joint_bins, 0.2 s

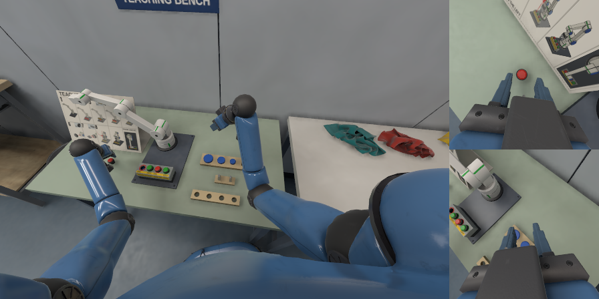R joints -9 28 117 15 -109 -16, 607 -76 1018, 52 33 -79, 56 -83 2, 36. L joints 25 29 83 0 -82 1, 652 480 849, 45 21 -87, 43 -90 0, 47. Torso joints 589. Base. Camera 104 -13 1507, 59 -11 -80, -19 -98 0

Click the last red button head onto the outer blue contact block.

128 128 128 128 128 128 97 130 132 119 129 134 126 128 128 128 128 128
